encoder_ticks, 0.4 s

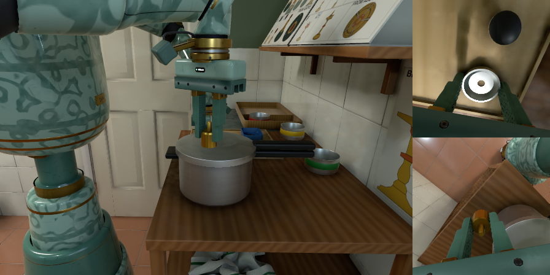R joints 65 47 -69 110 113 -119 -135, 420 -224 1067, 1 -1 -100, -81 58 -1, 26. L joints 76 38 -121 90 -122 59 -134, 407 238 863, -1 0 -100, 0 -100 0, 53. Torso joints 469. Base. Camera 415 -646 1207, 0 94 -33, 100 0 1
2787,2587,1259,3303,3328,695,508,26,2915,2480,669,3072,660,2714,523,53,469,0,0,2048

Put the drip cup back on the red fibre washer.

2788,2588,1259,3304,3329,695,509,0,2940,2492,667,3102,661,2732,523,47,469,0,0,2048
